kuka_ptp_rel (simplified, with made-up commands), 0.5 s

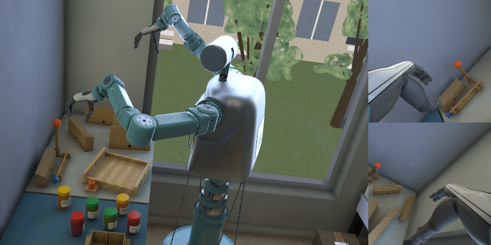R joints 115 31 -58 94 74 -112 56, 506 -157 1270, 0 0 -100, 100 0 0, 96, tips 15 -12 123, 21 106 124, 4 106 125. L joints 101 61 -81 107 54 -77 60, 584 330 1087, 18 4 -98, -96 -22 -18, 53, tips 15 -13 124, 21 -81 125, 4 -81 125. Torso joints 291. Base. Camera -229 1707 1941, 22 -86 -46, -94 -32 14

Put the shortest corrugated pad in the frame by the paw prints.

R: PTP_REL {A1 -0.19, A2 0.07, A3 -0.05, A4 0.19, A5 -0.04, A6 0.09, A7 0.09}
L: PTP_REL {A1 -11.19, A2 -5.81, A3 -5.51, A4 -14.73, A5 -16.39, A6 14.71, A7 9.12}
L: GRIP(53.3)
SET_torso({t1 1.2})
